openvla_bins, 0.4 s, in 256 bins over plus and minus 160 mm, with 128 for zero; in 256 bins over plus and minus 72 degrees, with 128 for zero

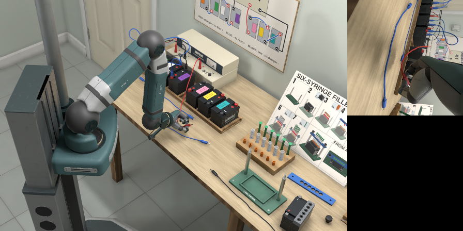R 70 50 1990, 77 49 40, 7 -70 71, 0, tips 17 37 105, 20 57 108, 7 45 63. Base. Camera 2226, 2 -73 -68

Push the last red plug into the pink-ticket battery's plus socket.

128 124 125 129 128 130 0 128 128 128 128 128 128 128 128 128 128 128 128
